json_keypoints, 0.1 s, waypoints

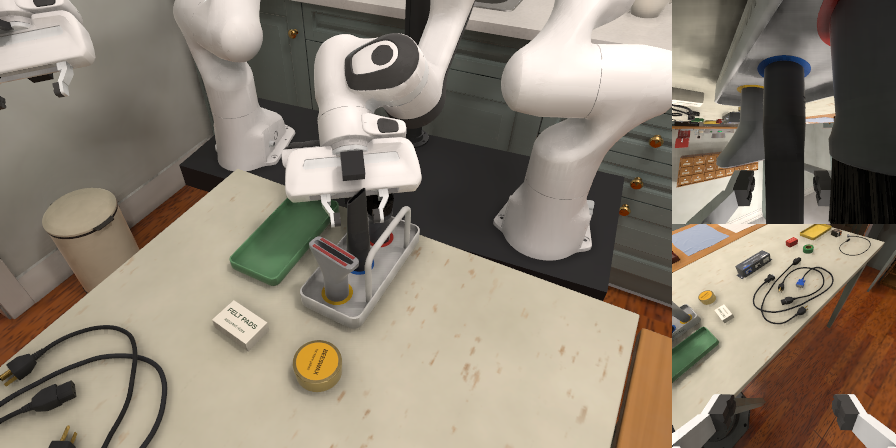R 477 -381 261, 59 51 -63, 62 -78 -6, 80. L 379 111 110, 73 44 -53, -52 86 0, 48. Camera 855 353 599, -63 -37 -69, -45 89 -6
{"right": {"points": [406.7, -442.5, 336.8, 446.2, -342.1, 264.4, 508.0, -420.4, 258.4]}, "left": {"points": [291.8, 57.6, 173.1, 361.2, 139.8, 110.0, 396.7, 81.4, 109.8]}}

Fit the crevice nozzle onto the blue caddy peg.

{"right": {"points": [406.7, -442.5, 336.9, 446.2, -342.0, 264.5, 508.0, -420.4, 258.5]}, "left": {"points": [286.3, 53.9, 178.0, 355.1, 136.6, 114.8, 390.5, 78.1, 113.9]}}
